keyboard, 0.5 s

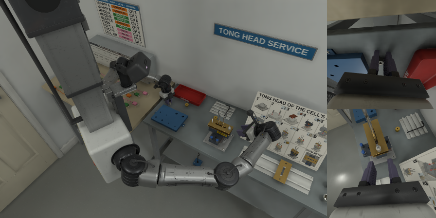R 330 1042 755, -54 65 54, 71 0 71, 31. L -67 1200 1152, 6 100 -7, 77 0 64, 15. Base. Camera 1215, -6 74 67, 100 8 0

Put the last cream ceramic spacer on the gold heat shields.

R> d72 f28 s74 e31 z36 L> d6 r32 s7 q1 x15
